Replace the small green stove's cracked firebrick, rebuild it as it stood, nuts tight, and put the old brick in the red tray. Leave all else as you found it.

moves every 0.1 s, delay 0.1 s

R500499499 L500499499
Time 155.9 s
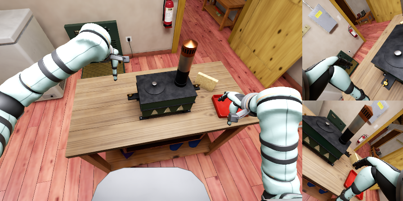C555 R568609316500600500499500600081t513490603i518589604m503590605e590617246 L467595355500600500501500400081t513510603i518411604m503410605e404574297

B501496503
B504486511
L502498499 B509473521
B513461530
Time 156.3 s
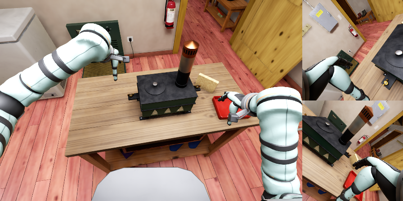C555 R569608317501600500499500600081t513490603i518589604m503590605e594617247 L468596356501600500501500400081t513510603i518411604m503410605e408574298

B516452537
B518447542
R501499500 B519445544
B518446543
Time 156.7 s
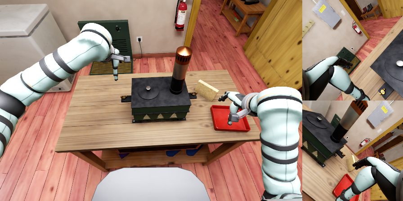C555 R568609316500600500499500600081t513490603i518589604m503590605e587617243 L467595356500600500501500400081t513510603i518411604m503410605e402574298

B517450539
B514459533
B510470524
B506482514
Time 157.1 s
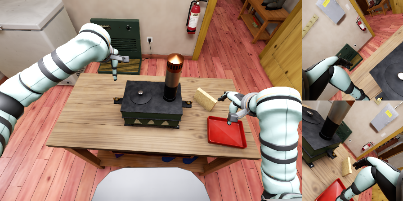C555 R567610316499600500499500600081t513490603i518589604m503590605e588617245 L466595355499600500501500400081t513510603i518411604m503410605e402574296

hold
hold
hold
hold
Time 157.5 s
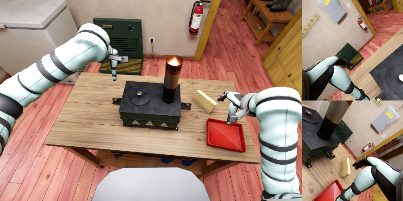C555 R568609316500600500499500600081t513490603i518589604m503590605e591617246 L466595355500600500501500400081t513510603i518411604m503410605e405574297

hold
hold
hold
hold
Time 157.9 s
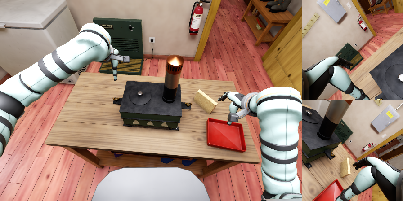C555 R568609316500600500499500600081t513490603i518589604m503590605e590617246 L467595355500600500501500400081t513510603i518411604m503410605e404574297

hold
hold
hold
hold
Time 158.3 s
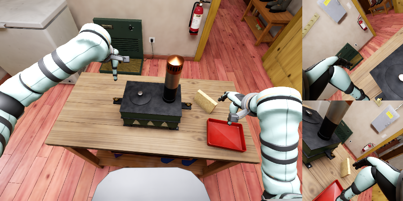C555 R568609316500600500499500600081t513490603i518589604m503590605e591617246 L467595355500600500501500400081t513510603i518411604m503410605e405574297

Li501500500m501500500
Li502500500
Lm502500500
hold
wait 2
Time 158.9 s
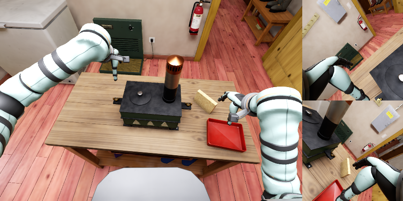C555 R568609316500600500499500600081t513490603i518589604m503590605e590617246 L467595355500600500501500400081t513510603i520411604m505410605e405574297

hold
hold
hold
Ri501500500m501500500
Ri502500500
Rm502500500
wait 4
R485507511502502500500t500504501i500493501m500496500 L492516490502502500500t500496501i500507501m500504500
R470516524503504500500t500509501i500487501m500490500 L483534480503504499500t500491501i500513501m500510500
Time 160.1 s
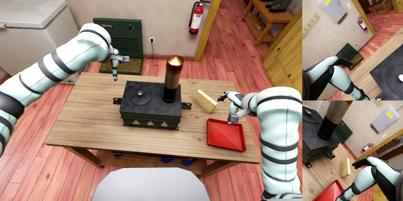C555 R568609316500600500499500600081t513490603i520589604m506590605e590617246 L467595355500600500501500400081t513510603i520411604m506411605e405574297

R463519528503505500500t500511501i500486501m500488500 L478540477503505499500t500489501i500514501m500512500
R463519528504505501500t500513500i500489500m500488500 L479540478503504499500t500487500i500511500m500512500
R467520526504504501500t500511500i500490500m500488500 L484540482503504499500t500489500i500510500m500512500
R473522523504503501500t500511500i500496500m500489500 L491539487503504499500t500489500i500504500m500511500
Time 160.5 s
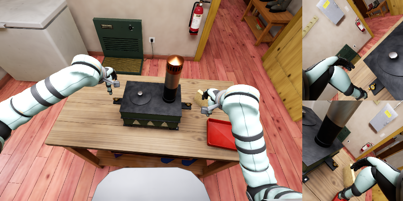C555 R554618328500600504506496600062t513501605i520574606m505577605e582619251 L459612347501600505495505400062t513499605i520426606m505423605e395584283

R482523519t500506500i500496500m500495500 L500533497t500494500i500504500m500505500
R489522514t500504500m500497500 L507525504t500496500m500503500
R495513508t500510499i500494499m500495499 L506513504t500490499i500507499m500505499
Rt500501500i500499500m500498500 Lt500499500i500501500m500501500
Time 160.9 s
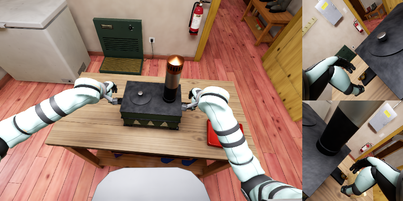C555 R545628337499600507509493599045t513511605i520568606m505568605e580619255 L458628345502600507491507401045t513489605i520432606m505432605e394591276

L500499499
hold
Rm500501500
hold
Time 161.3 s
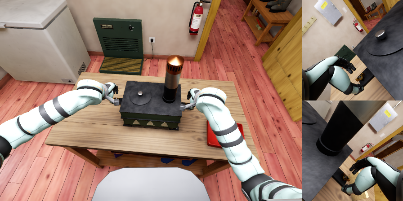C555 R545629338499600507509493599041t513512605i520566606m505566605e580619255 L458629346502600507491507401042t513488605i520434606m505433605e394592276

hold
hold
L501498499
R501497498 L501497498
hold
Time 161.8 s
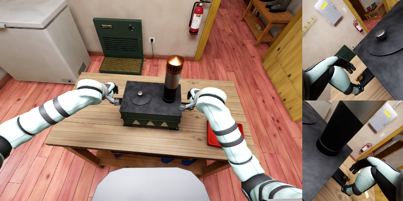C555 R545629338499600507509493599042t513512605i520566606m505567605e580619255 L458629346502600507491507401042t513488605i520433606m505433605e394592276

hold
L500498499
hold
R500498499
L501497499
R500497499e499505505 Le499503504
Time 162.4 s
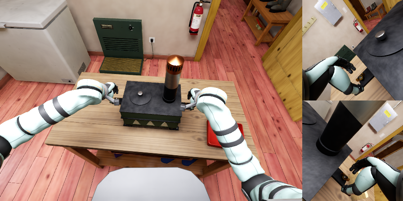C555 R545628337499600507509493599042t513512605i520566606m505567605e580619255 L458628345502600507491507401042t513488605i520433606m505433605e394591276

Re497511508 Le498506505
Re494516508 Le497510506
Re492517509 L500497500e497511507
Re490519511 Le497512508
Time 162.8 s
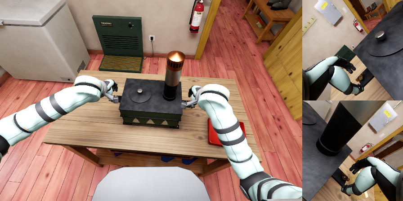C556 R545623336499600507509493599042t513512605i520566606m505567605e578620256 L458623344502600507491507401042t513488605i520433606m505433605e393590277

Re488521512 Le497512509
Re486521512 Le497512509
R500498499e485519512 Le498511509
Re486517511 L500498499e498510509
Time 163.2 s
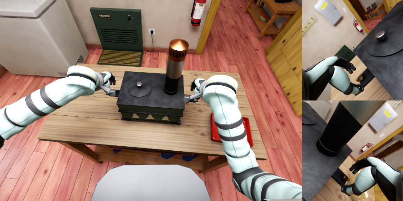C557 R545615333499600507509493599042t513512605i520566606m505567605e574618257 L458615341503600507491507401042t513488605i520433606m505433605e392586276

R501499499e488514510 L500499499e498508508
Re491510508 Le499506506
R500499499
hold
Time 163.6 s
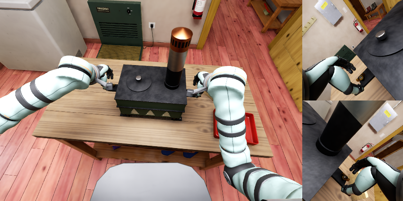C558 R545608330499600507509493599042t513512605i520566606m505567605e568618258 L458608338502600507491507401042t513488605i520433606m505433605e391583277

hold
hold
hold
R500500499501500500500 L501501499501500500500
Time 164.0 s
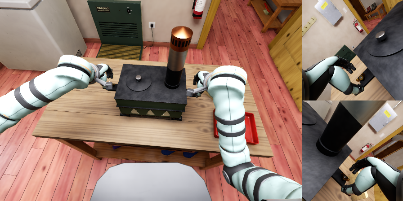C558 R545608330499600508509493599042t513512605i520566606m505567605e568618258 L458608338502600507491507401042t513488605i520433606m505433605e391583277

R499505499505501500500 L501506497505500499500
R498511497510501501500 L500511495510499497500
R498512496513500502500 L500512495512499496500
R498512496513500502500 L501512495513500496500
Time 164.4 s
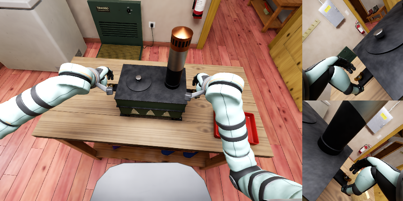C558 R544611330498598518510483598042t513512605i520566606m505567605e579618251 L458611337505598517493517402042t513488605i520433606m505433605e390588270

R500513497513500502500 L500513496513500496500
R499512497512500502500 L498512497511499497500
R493506497 L494506498507499498500
R488501497502500501500 L489501497
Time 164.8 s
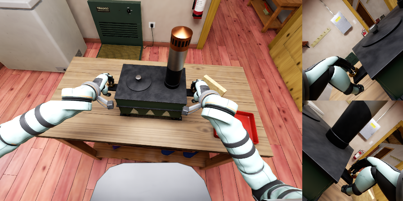C558 R543617329496594535511466593042t513512605i520567606m505567605e586618243 L458617337510594534495534406042t513488605i520433606m505433605e388592261

R487499495 L487499495
R490499492 L489499491
R495498487e499502495 L494499487
R500498484 L501498484
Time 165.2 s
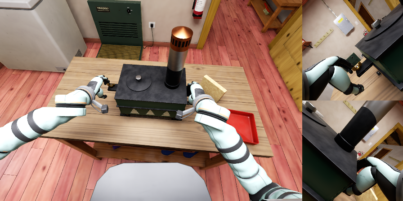C558 R538617327496593536511465593043t513512605i520567606m505569606e584619241 L453617334511593535495535407043t513488605i520431606m505433605e384590256

R511499484m500496499 L511498484i500503500
R520499486m500495499 L520498486i500504500
R527499494m498494499 L527498493i501505499e518515512
R529499503 L529498503e521513518
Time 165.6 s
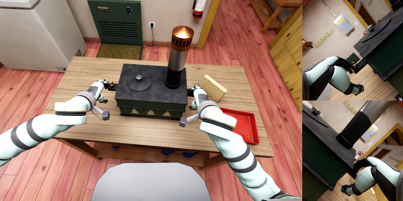C558 R542616321495593536511465593043t513512605i520567606m507569605e589618236 L457616329511593535495535407043t513488605i519431606m505433605e387594255

R521500514m498497500 L520498514
R507500521m500501501 L507499520i500499500m501500500
R491499519 L491501520499501500500i500498501
R478498513e483505520 L478501515m501498501
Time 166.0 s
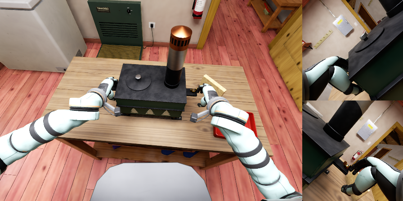C558 R549616327495593536511465593040t513512605i520564605m505564605e592615239 L464616334510593535495536407040t513488605i520435605m505435605e392597263

R472498503i501504500m500501500 L472499504
R472498494 L472498494
R482497484 L482497484m499500500
R495498477i500499500 L495498478m499500500
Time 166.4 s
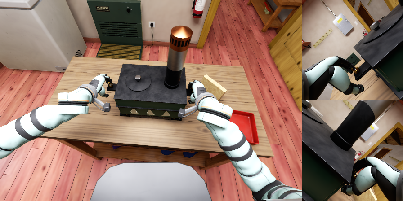C559 R539616328496593535511465593043t513512605i520568605m505567606e584618243 L454616336511593534494535406043t513488605i521432606m506433606e385591258

R511499479 L510498480i499503499m499501499e503507495
R522499486m500496499 L522498486i499504499e513514505
R528499496m500495499 L528499496i500505500
R528499505m499496499e524490498 L528498505i501503500
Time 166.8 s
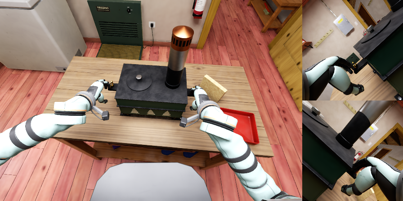C558 R544616321495593536511465593043t513512605i520567605m506568605e591617235 L459616329511593534495535406042t513488605i519434605m505434605e389595258

R519500515m499498499 L519498514
R505499521m499500500 L507499520i500499500
R490499518m500501501 L491501519i500498500m502497501
R478499513m500502501 L478501514
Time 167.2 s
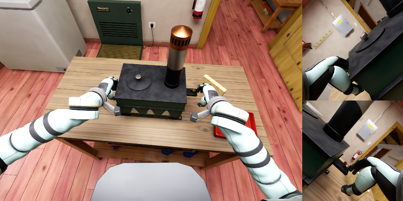C558 R548616328495593536511465593040t513512605i520564605m505565605e591616242 L463616335510593534495535407040t513488605i520435605m505436604e392596264

R473498503i501504500 L471499504e477481491
R472498493 L472498494m500498501e477482486
R482497483i501501500 L483497484e484490484
R496497477i500499500 L496498478m499501500
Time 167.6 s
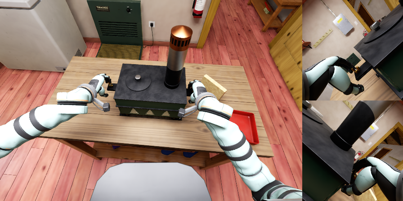C559 R538616327496593536511465593044t513512605i520568605m505569606e584619242 L453616335511593534495535406044t513488605i521431605m506432606e384590257

R512498480m500497499 L511498480i499503500
R523499486m500495499e524493485 L523498486
R528499496m499495499 L528498496i500505500
R528499506m499496499 L528498506
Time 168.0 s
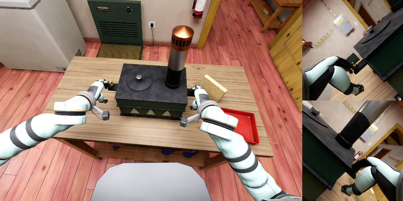C558 R543616321496593536511465593043t513512605i520567605m506569605e589617237 L458616329511593534495535406043t513488605i519432605m505433606e387594256

R518500516 L517499515
R504500521m500501500 L505500520i500499500
R489499518 L490501519e492488508
R477499512 L478501514i500498500m501497500e482482499
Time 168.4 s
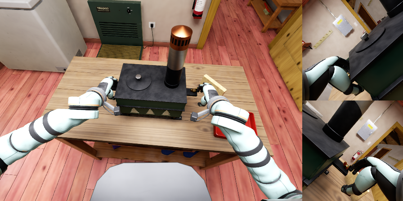C558 R548616328495593536511465593040t513512605i520564605m505565605e591616242 L463615335510593535495535407041t513488605i520435605m505435605e391596264

R472498502i501504500 L472500504
R473497492i501503500 L472498493
R483497482e491504494 L483497482
R497498477i500499500 L497498477
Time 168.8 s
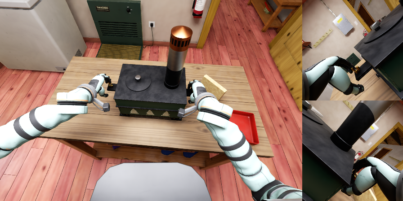C559 R539616328496593535511465593043t513512605i520568605m505568605e584618243 L454616335511593534494535406043t513488605i520432605m506433605e385590258

R513498481 L513498481i500503500m500501500
R524499488m500495500 L524498488i500505500
R528499497 L528498498
R527499506m498496500 L527498506i501503500e521513519
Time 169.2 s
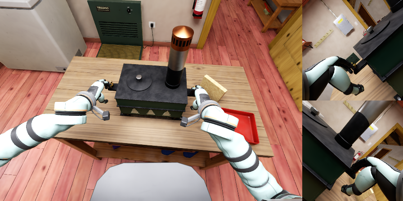C558 R543615321495593536511465593043t513512605i520567605m507568605e590617237 L458616329511593534495535406043t513488605i519432605m506433605e388594256

R517500516e513493510 L517498515i501500500e513503519
R503500521m500501500e502497519 L505500520i500499500
R488499518 L489500519i500498500m501497501
R476499511 L476500513
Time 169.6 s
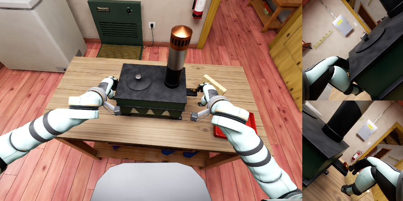C558 R549616327496593536511465593040t513512605i520564605m505565605e594615241 L464615334510593535495535407040t513488605i520435605m506436605e393597264

R472498501i500504501m500501500 L471499502
R473497491 L473498492m499498500
R484497482i501500500 L485498483m499500500
R498498477i500499500e504501485 L498498478i499502500m500501500
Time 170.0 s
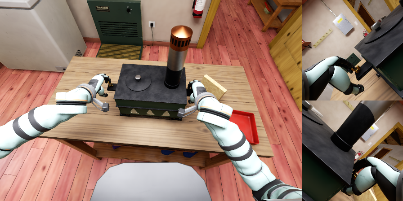C559 R539615328496593535511465593044t513512605i520568606m505568606e585618244 L454615335511593534494535406044t513488605i521432605m506432606e385591258

R514498481 L513498481
R525499488i500499500m500495499 L525498488i499505500e516515507
R528499498m499495499 L529498498i500505500e521516515
R527499507 L527499507i501503500
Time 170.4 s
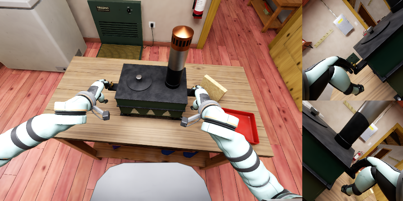C558 R543615321495593536511465593043t513512605i520567606m507568606e591617237 L458615329511593534495535406043t513488605i519432605m506433606e388594256

R516500516 L515499516i501500500
R502500521m500501500 L504500520i501499500
R487500518 L488501519i500498500
R477499511i500503500 L476500513m500497500
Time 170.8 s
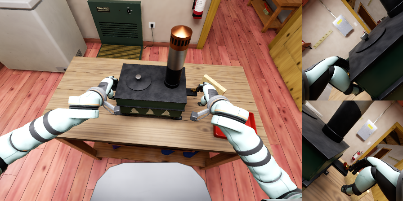C558 R549615328495593536511465593040t513512605i520564606m505565605e594615241 L464615335510593534495535407040t513488605i520435605m506436605e393597263

R476498503i501504500m500501500e483505512 L475499503i500499500
R481498496 L481498496m499499500
R489498493i500501500 L489498494
R496498494i500499500 L496498495m500501500
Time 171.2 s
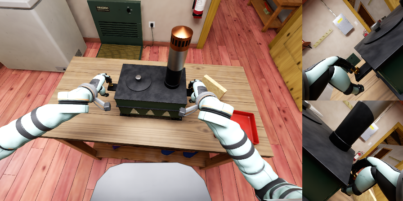C558 R541616329496593536511465593042t513512605i520568606m505567605e587617245 L455616336511593534495535406042t513488605i520433605m506433605e387592259

L500498498m500501500
hold
hold
hold
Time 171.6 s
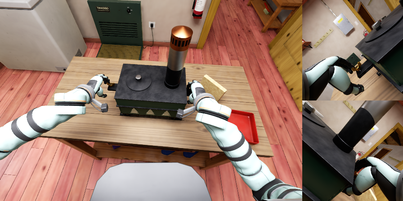C558 R539616328496593536511465593042t513512605i520567606m505567605e586618245 L454616336511593534495535406042t513488605i520433605m506433605e385591258

R502498504494501499500t500503500i500497500m500498500 L502497504494502502500t500497500i500503500m500503500e500491516
R505497509487503499500t500505500i500495500m500495500 L505496509488504505500t500495500i500505500m500505500e504484529
R507496510484503499500t500505500i500495500 L508496510485504506500t500495500i500505500m500505500e508485532
R508496507484503498500t500501500i500499500m500499500 L510496507484504505500t500495499m500503499
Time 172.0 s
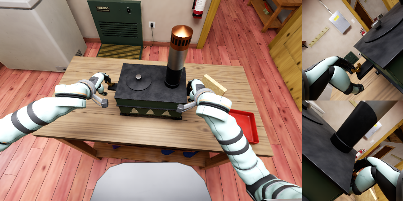C558 R540615330497596527513474596038t513514605i520564606m505565605e581618249 L455615338508596525491526404038t513486605i520436605m505436605e386588265

R509496504484503498500t501513498i499493499m500495499e473499524 L510495505485504505500t501480495i499510498m500509497
R508495503485503499500t500502500i500498500m500498500e480495524 L510494503486504505500t500497500i500502500m500502500
R505496502491502499500t500509498i500494499m500495499e489496515 L507496501491503503500t500503501i500499500m500499501
Rt499496500i500502500m500501500
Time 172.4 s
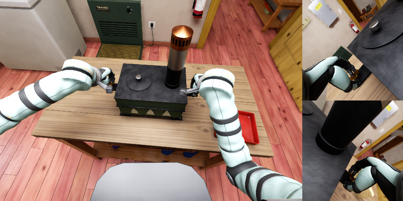C559 R544614332499600502517498599025t513522604i520559605m505560605e570618259 L459614339501600502484502401017t513473603i519444605m505443604e391582277

Ri500502500
Rm500502501
hold
hold
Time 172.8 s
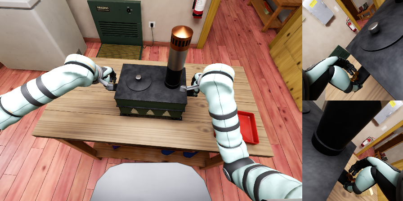C558 R544614332500600500517500598029t512519604i520560605m505561605e569617260 L459614340500600500483500402029t513481604i520440605m506440605e392582278

R501498500500492500500t500502500i500498500m500498500e517496503 L500498500500496500500t500498500i500502500m500503500
R501498499500485500500i500499500m500499500 L500498499500492500500t500496500i500501500m500502500
R501498498500489500500t501507499i500497499m500497499 L501498499501490500500t500492499i500503500m500503499
Rt500499500i500500501m500499500 L501498499501490501500t500499500i501500500m500501500
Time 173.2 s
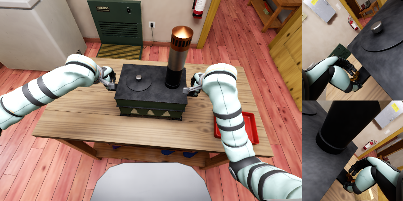C558 R544614332500600500504500600027t512520604i520559605m505560605e575616260 L459614340500600500490500400025t513479604i520441605m505442605e393582279

R500498499t500503500i500498500m500497500 L500498499500494501500i500501500
Rt500499501i500499500m500499500
Rt500503500i500498500m500498500
Rt500500501i500498500m500498500 Lt500498500i500502500m500503500
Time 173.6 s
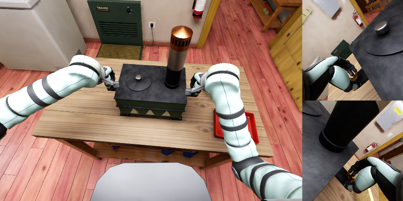C558 R544614332500600500503500600023t513522604i520557605m505557605e575616261 L459614340500600500498500400023t513478604i520442605m505442605e394583280

Rt500504500i500496500m500496500 Lt500495500i500504500m500505500
Ri500495500m500496500 Li500504500m500505500
Rt500505500i500495500m500496500 Lt500496500i500504500m500505500
Rt500504500i500495500m500496500 Lt500496500i500504500m500505500
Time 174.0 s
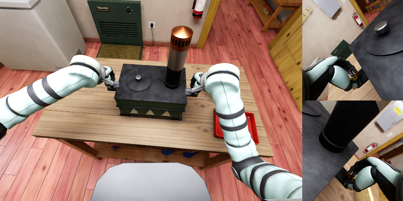C558 R544614332500600500503500600016t513525604i520554605m505554605e575616261 L459614340500600500498500400016t513475604i520445605m505447605e394583280

Rt500504500i500495500m500496500 Lt500496500i500504500m500505500
Rt500502500m500495500 Lt500501500i500505500m500505500
Rt500501500i500499500m500499500 Li500505500m500500499
Rt500506498i499497499m500499499 Li500505500m500500499
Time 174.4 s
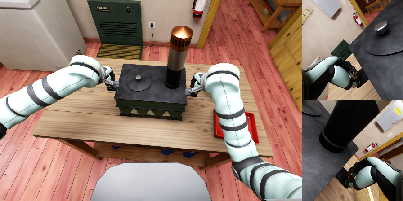C558 R544614332500600500503500600010t513527605i520550606m505550605e575616261 L459614340500600500498500400010t513473605i520450605m506451606e394583280

Rt501512496i499495498m500497498 Lt500495499i500501500m500503499
Rt501515495i499493497m500494497 Lt500489498i499502499m500506499
Rt502513495 Lt501489497
R500499499500499500500m499493497 L501499499500499500500i499504498m499505498
